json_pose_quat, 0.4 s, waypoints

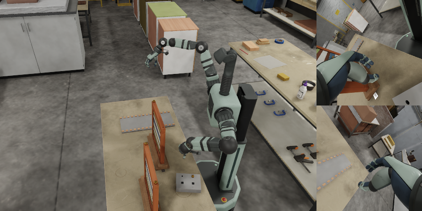R 545 -371 477, 0 0 -100, 94 35 0, 41, tips 12 12 104, 20 66 105, 5 66 105, -8 34 55. L 322 258 151, 0 -1 -100, -3 100 -1, 28, tips 12 -19 105, 20 -60 106, 5 -59 105, -8 -34 55. Base. Camera 517 1383 1422, -1 -79 -61, -100 0 2
{"right": {"position": [0.545, -0.371, 0.477], "rotation": [0.000, 0.570, 0.822, -0.001], "gripper": 0.041, "thumb": [0.012, 0.012, 0.104], "index": [0.020, 0.066, 0.105], "middle": [0.005, 0.066, 0.105], "ring": [-0.008, 0.034, 0.055]}, "left": {"position": [0.322, 0.258, 0.151], "rotation": [0.001, -0.016, 1.000, -0.003], "gripper": 0.028, "thumb": [0.012, -0.019, 0.105], "index": [0.020, -0.060, 0.106], "middle": [0.005, -0.059, 0.105], "ring": [-0.008, -0.034, 0.055]}, "base": [0.000, 0.000, 0.000]}

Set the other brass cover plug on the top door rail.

{"right": {"rotation": [0.001, 0.570, 0.822, -0.001], "middle": [0.005, 0.067, 0.105]}, "left": {"position": [0.263, 0.348, 0.087], "rotation": [-0.002, 0.067, 0.998, -0.001], "middle": [0.005, -0.060, 0.105], "ring": [-0.008, -0.034, 0.056]}}
